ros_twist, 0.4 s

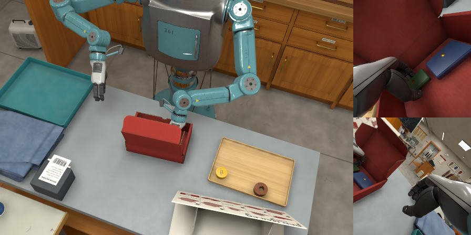R 533 -196 201, 20 5 -98, 95 24 21, 30, tips 15 24 125, 21 70 125, 4 70 126. L 570 112 20, 0 0 -100, -100 -8 0, 40, tips 16 -20 124, 21 -75 125, 4 -75 125. Base. Camera 1305 332 1337, -55 -15 -82, -31 95 3

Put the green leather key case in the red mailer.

right_twist: {linear: {x: 0.000, y: 0.000, z: 0.000}, angular: {x: 0.00, y: 0.00, z: 0.00}}
right_gripper: {position: 0.031}
right_thumb: {thumb_x: 0.000, thumb_y: 0.000, thumb_z: 0.000}
right_index: {index_x: 0.000, index_y: 0.000, index_z: 0.000}
right_middle: {middle_x: 0.000, middle_y: 0.000, middle_z: 0.000}
left_twist: {linear: {x: -0.036, y: -0.004, z: 0.164}, angular: {x: 0.00, y: 0.00, z: 0.00}}
left_gripper: {position: 0.051}
left_thumb: {thumb_x: 0.000, thumb_y: 0.018, thumb_z: 0.001}
left_index: {index_x: 0.000, index_y: -0.010, index_z: 0.000}
left_middle: {middle_x: 0.000, middle_y: -0.012, middle_z: 0.000}
cmd_vel: {linear: {x: 0.000, y: 0.000}, angular: {z: 0.000}}
